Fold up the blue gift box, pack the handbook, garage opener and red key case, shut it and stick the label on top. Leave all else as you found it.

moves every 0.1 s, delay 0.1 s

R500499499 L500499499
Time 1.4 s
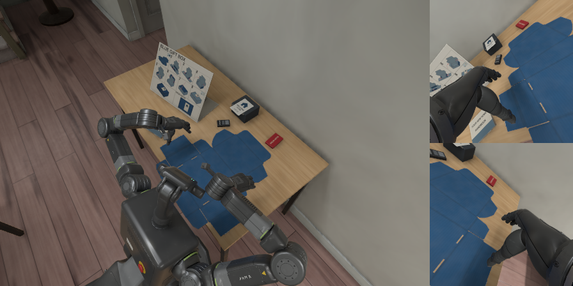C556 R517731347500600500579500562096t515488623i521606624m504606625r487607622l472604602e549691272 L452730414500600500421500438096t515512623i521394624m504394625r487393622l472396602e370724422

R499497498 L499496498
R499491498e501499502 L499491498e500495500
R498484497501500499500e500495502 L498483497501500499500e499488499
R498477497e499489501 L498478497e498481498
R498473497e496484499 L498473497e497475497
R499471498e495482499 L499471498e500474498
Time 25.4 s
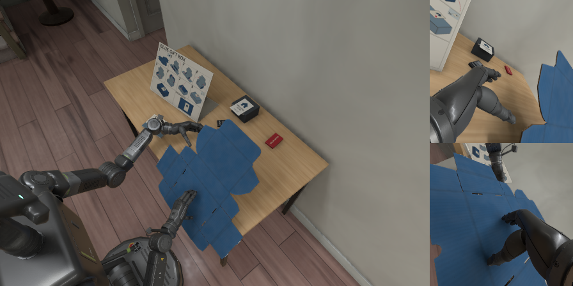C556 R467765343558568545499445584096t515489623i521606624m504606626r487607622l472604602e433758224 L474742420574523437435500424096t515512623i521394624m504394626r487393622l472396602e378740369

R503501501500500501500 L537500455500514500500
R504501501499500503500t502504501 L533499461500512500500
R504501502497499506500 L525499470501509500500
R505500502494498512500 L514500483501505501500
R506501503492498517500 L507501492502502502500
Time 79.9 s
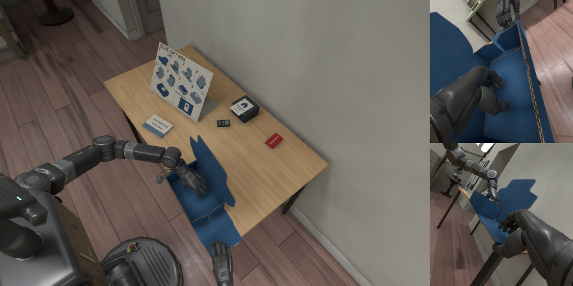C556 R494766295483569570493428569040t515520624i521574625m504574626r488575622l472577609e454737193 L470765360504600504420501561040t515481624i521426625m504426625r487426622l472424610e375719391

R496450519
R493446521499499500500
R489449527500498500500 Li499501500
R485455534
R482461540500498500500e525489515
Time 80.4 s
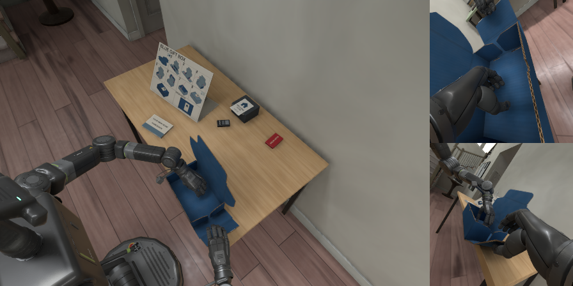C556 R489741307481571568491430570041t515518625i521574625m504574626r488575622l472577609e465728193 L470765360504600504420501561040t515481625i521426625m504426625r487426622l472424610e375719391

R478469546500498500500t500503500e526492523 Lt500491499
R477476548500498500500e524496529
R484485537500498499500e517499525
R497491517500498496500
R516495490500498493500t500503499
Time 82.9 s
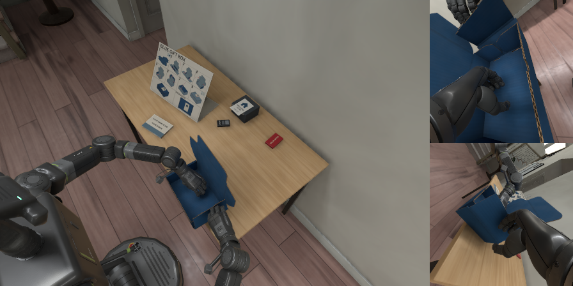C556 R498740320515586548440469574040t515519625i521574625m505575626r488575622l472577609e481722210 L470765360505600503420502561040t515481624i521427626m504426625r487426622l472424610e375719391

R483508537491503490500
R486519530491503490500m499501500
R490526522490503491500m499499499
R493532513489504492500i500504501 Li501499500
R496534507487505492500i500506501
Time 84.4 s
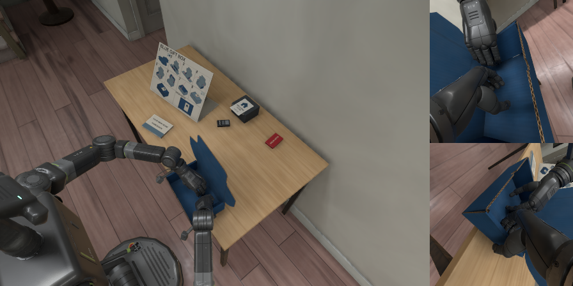C556 R490761334543589510448516584041t515519625i521576626m504574625r488575622l472577609e484726235 L470765360504600504420501561039t516480625i521426625m504426625r487426622l472424610e375719391

R502501500499500500500m500495500 Lt501493499
R502502500498501499500t500506500m500495500r500495500l500495500
R503502499498501499500t500505500m500499500r500495500l500495500 Li499500500
R503502499497501499500t500505500r500495500l500495500
R503502499497501499500t500501499i500498499m500499499r500498500l500498500
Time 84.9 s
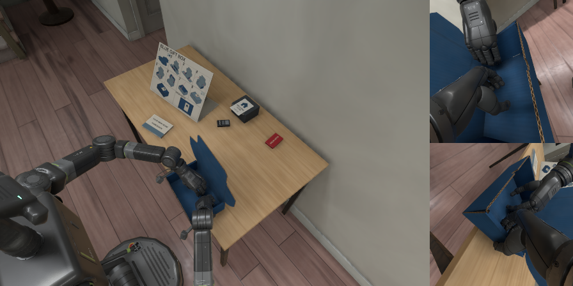C556 R490761334545589508449518584032t515526625i521576626m504571626r488568622l472569609e484725235 L470765360505600504421501561040t515480624i521426625m504426625r487426622l472424610e375719391

R503502499497501499500t501516495i499490498m500494498
R503502499497502499500t503532487i499481496m501489497 Lt501493500
R503501499t505541479i499476493m501486495
R502500499t505537480m501486495
R502499499500499500500t504531485i500481495m500487496r500498500l500499500
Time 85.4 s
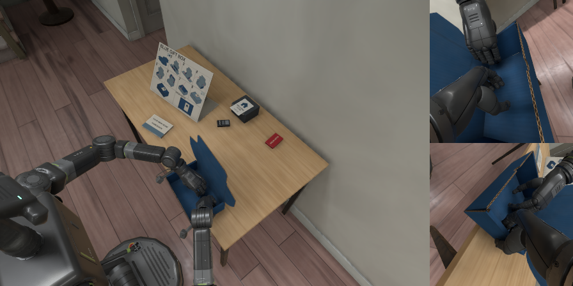C556 R491762332546589503451523584013t515538621i520567624m504565624r488567622l472568609e484725236 L470765360504600504421501561040t515481624i521426625m504426625r487426622l472424610e375719391

R500497501502499500500t503524489i500487497
R498496503502499501500t504523488i500490497
R499495503502499501500t504527485i500488496m500493498 Lt501491500i501499500
R499494503502498501500m501493497
R499494503t504530483i499483494m501489496r500496500l500495500
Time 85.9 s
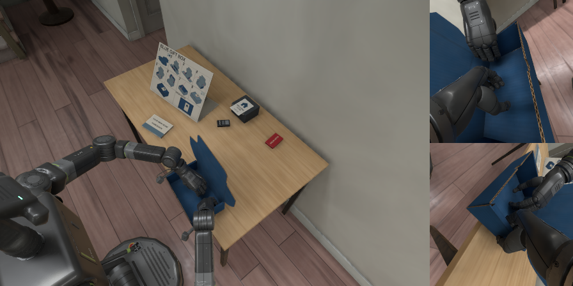C556 R492762331546589506450521584004t516543621i521563624m504562624r488565622l472567609e484725234 L470765360504600504420501561040t516481625i521426625m504426625r487426622l472424610e375719391

R499494503502499500500t504530483m501488496
Ri499482493r500496500
Rt504531483i500481493m500487495r500497500l500498500
Rt504532481m500486494l500498500
Ri499480492r500493497
hold
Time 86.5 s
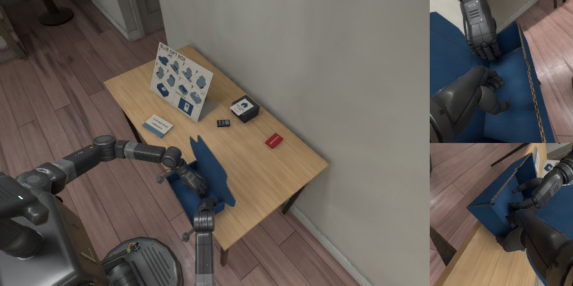C556 R492761331545589507449520584004t517543622i522562624m504561624r487560622l472561609e484725234 L470765360504600504420501561040t516481625i521426625m504426625r487426622l472424610e375719391

R499497503503499500500
R499498502505498499500
R500500502509496498500
R500504502513494497500 Lt500492499
R501507501515493496500
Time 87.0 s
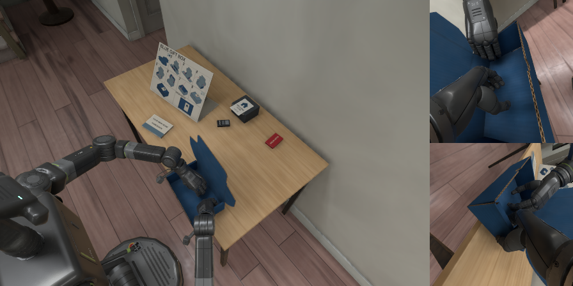C556 R492762331547586518445512583003t517542622i522561624m504560624r487559621l472561609e483726228 L470765360504600504420501561040t515480625i521426625m504426625r487426622l472424610e375719391

R501510501515493496500
R502513502515493496500
R502515502514493497500
R502515503511495498500t505535479m500489496r501496499l500499500 Lt502492499i499500500
R503515502507497498500
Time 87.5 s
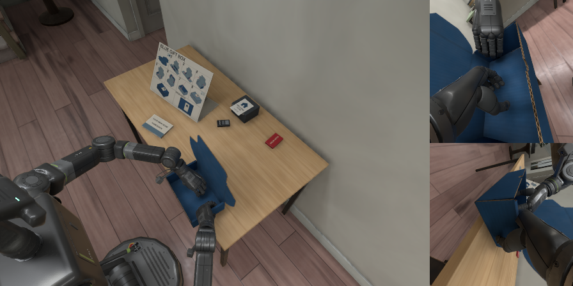C556 R492762332548577542438496578003t517540622i522559623m504558624r487558621l472561609e480727218 L470765360505600504420501561040t514480624i521425625m504426625r487426622l472424610e375719391

R503516502504497498500
Lt503492500i500501500
hold
Lt503493500
Lt503493500
Rt502520491i498492497m501495498r500498499
Rt500499500i500499500m500499500r500499500 Li500501500
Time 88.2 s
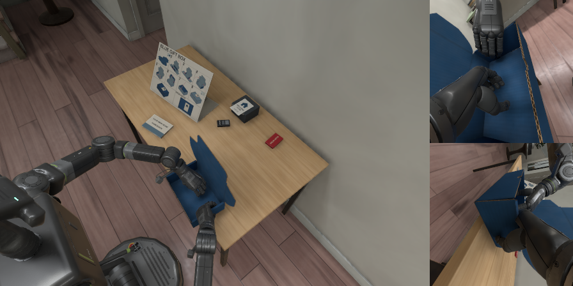C556 R492762332548577542438496578003t517540622i523559623m504558625r488558621l472560609e480727218 L469765360505600504421501561039t514480624i521426625m504426625r487426622l472424610e375719391

Ri500501500m500501500r500501500l500501500
Rt500500499i501502500m499502500r500502500l500502500
Rt500502499i501503500m500504500r500504500l500503500 Lt503494501i500501501
Rt500501499i501504500m500504500r500504500l500504500
Rt499494500i500508501m500507500r500508500l500509500
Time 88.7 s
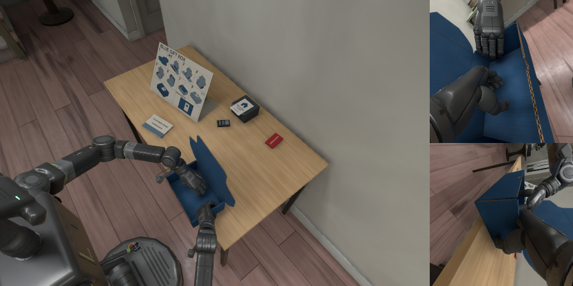C556 R492763333547576544437495577011t517534623i523560623m503560625r488560621l472562609e480728218 L470765360505600504420501561039t515480624i521426625m504426625r487426622l472424610e375719391

Rt499492501i499507502l500507500
Rt499492501i498504502m500504501r500505501
Rt499496501i498500501
Lt502495499i500500499
Rt500501500
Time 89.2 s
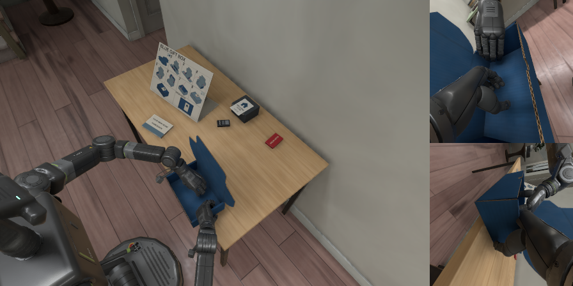C556 R492763333547576545436494577027t515525624i521567625m504567625r488568622l472570609e480728218 L470765360505600504421501561039t516480625i521427626m504426625r487426622l472424610e375719391

Rt500501500 Li500499499
hold
R504503498500499499500
R503486497498499504500 Lt502496501
R502466498496498508500
R499448498495498511500
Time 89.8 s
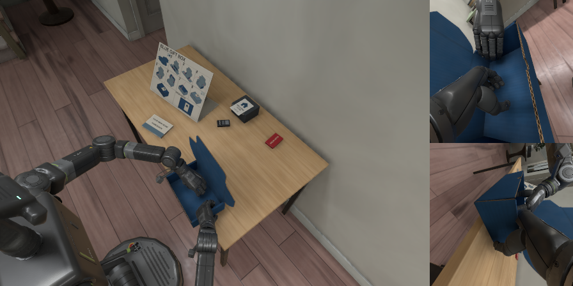C556 R492762332545579542436495577025t515526624i521567625m504567626r488568622l472570609e481726218 L470765360505600504421501561039t516480624i521426625m504426625r487426622l472424610e375719391

R496446498494501512500
R496453499496506512500
R496461502499511511500
R497466504501515510500 Lt501494500
R497469505502518510500 Lt501494500
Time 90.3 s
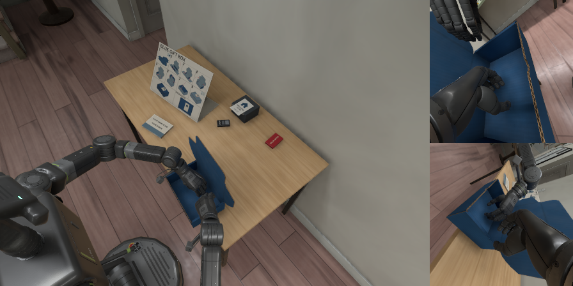C556 R490737331531589534445487583025t515526624i521567625m504567626r488568622l472570609e488717222 L470765360504600504421501561040t516481625i521426625m504426625r487426622l472424610e375719391

R497471505502519509500
R497473505502519509500
R498473505503518509500 L497517500
R498473505503519509500
R498472505503519509500
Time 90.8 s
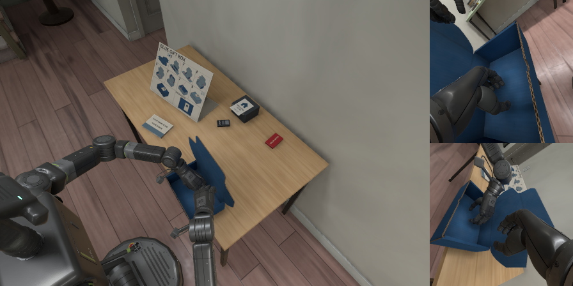C556 R488723332526592529476477594025t515526624i521567625m504567626r488568622l472570609e489715227 L470765360504600504420501561040t516481625i521426625m504426625r487426622l472424610e375719391

R497473505503518509500
R497473505502518509500
R498473505502519509500
R498473505502518509500
R497472506503519509500
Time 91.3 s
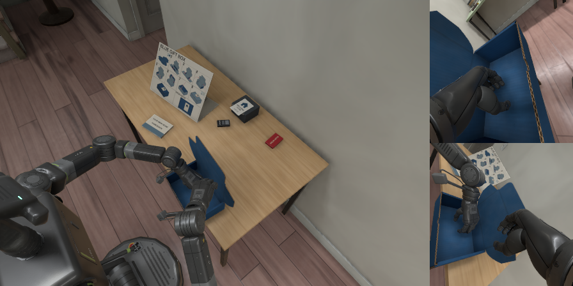C556 R486710334522594526507472596025t515526624i521567625m504567626r488568622l472570609e491713235 L470765360504600504420501561040t516480625i521426625m504426625r487426622l472424610e375719391

R498471507503520509500
R501471509503521509500
R504473513502520508500e504480532
R508477517501519507500
R512481521501518505500
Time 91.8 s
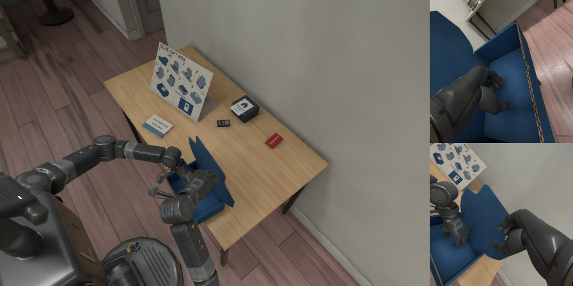C556 R485696337516596524542472586025t515526624i521567625m504567626r488568622l472570609e493706249 L470765360504600504420501561040t516480625i521426625m504426625r487426622l472424610e375719391

R517484527501518504500 Lt501494499
R522486534500519503500
R524488538500519502500
R524489538500519502500
R520494529500515501500
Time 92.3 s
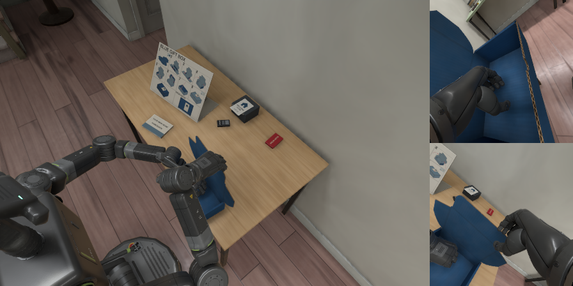C556 R494688353516597519571475566025t515526624i521567625m504567626r488568622l472570609e489694270 L470765360504600504420501561040t516480624i521426625m504426625r487426622l472424610e375719391

R512503516500509501500 Lt501495501i500500501
R506507505
Li500501501
R502502500
hold
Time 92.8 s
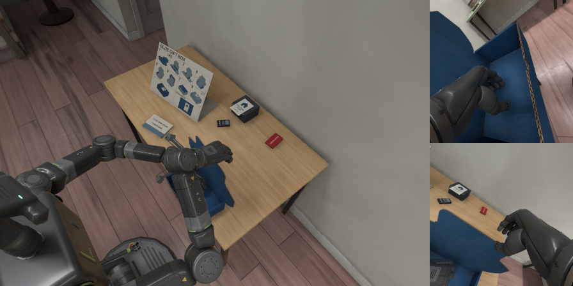C556 R498688359517597517578476557025t515526624i521567625m504567626r488568622l472570609e488693274 L470765360505600504421502561039t516480624i521426626m504426625r487426622l472424610e375719391

hold
R501504500t500503500i500498500m500497500r500497500l501497500
R500508499t500505500i500495500m500494500r500494500l501495500 Li500499499
R499514499l500494500
R498518499t500504500i500495500m500494500r500494500l500495500
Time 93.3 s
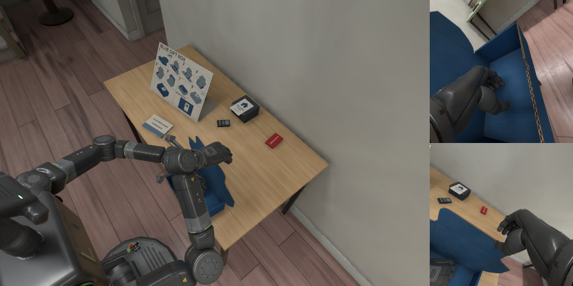C556 R497690358517597517578476557019t515530624i521564625m504563626r488564622l473566609e488695273 L470765360505600504420502561039t516480624i521426625m504426625r487426622l472424610e375719391

R499518499t500504500i500495500m500494500r500494500l500495500 Lt500496500
R499516499500500499500t500504500i500495500m500494500r500494500l500495500
R500511499501500499500t500504500i500495500m500494500r500494500l500495500
R500508499502500498500t500504500i500495500m500494500r500494500l500494500
R500505499503500495500t500505500i500495500r500495500l500494500
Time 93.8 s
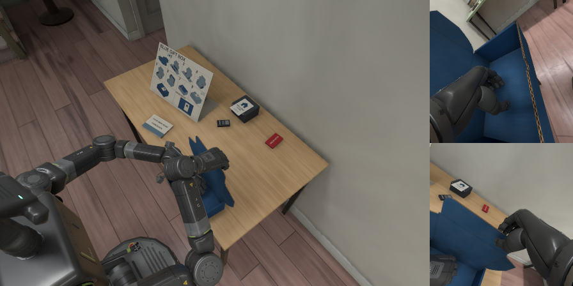C556 R496697358518597518578474557005t516535624i521557626m504554626r487555622l472558609e488700271 L470765360504600504420501561040t515480624i521426625m504426625r487426622l472424610e375719391

R498505498505500492500t499505500i500494500e502507489
R495504497508500489500t500503499i500498499m501498499r500496499l500495500e503510485
R494505496511500486500t501510496i500495497m501496497r500495499l501499499
R495507496512500483500t502518492i499491495m501494496r500497499l501498499
R496509496512500483500t502520492i499491496r501497499l502497499
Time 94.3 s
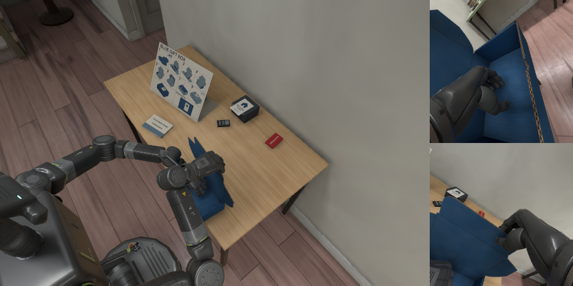C556 R494698356535589530571454553000t515537624i521553625m504551625r487550622l472554610e488705264 L470765360504600504420501561040t515480624i521426625m504426625r487426622l472424610e375719391

R497512497512500483500m500495498r501496498l501498499
R498515498512501484500t502518493l502497499 Lt501497501
R499519498512501484500
R501523499512501484500m501494497e495521482
R504527501512501483500e494521482
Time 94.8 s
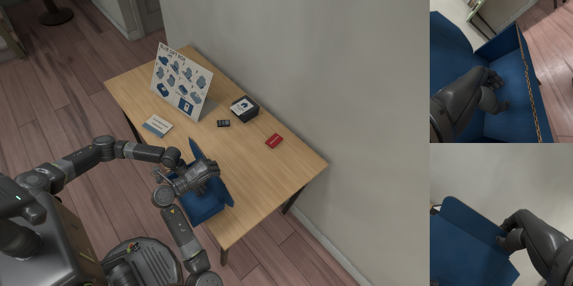C556 R492700355556569546556428542000t515540623i521554625m504552626r487551623l472555610e488713258 L470765360505600504421501561039t514480624i521426625m504426625r487426622l472424610e375719391

R506529503512501484500t502514495i499489496m501492496r502493497l501496499e493521484
R508530505512501484500 Lt502497500
R509528505512500485500
R509524505509500488500 Lt502497500
R507519504506500492500
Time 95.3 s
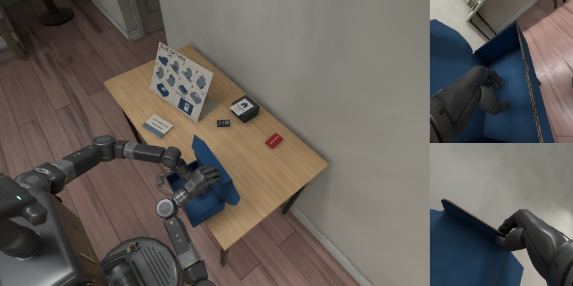C556 R494709356572537558530407522000t515539624i520552625m505553626r488552623l473551609e484723250 L470765360504600504420501561040t515480624i521426625m504426625r487426622l472424610e375719391

R505513503t502517493i500492496r501495497l499500500
R503508502501500499500
hold
R503505502
hold
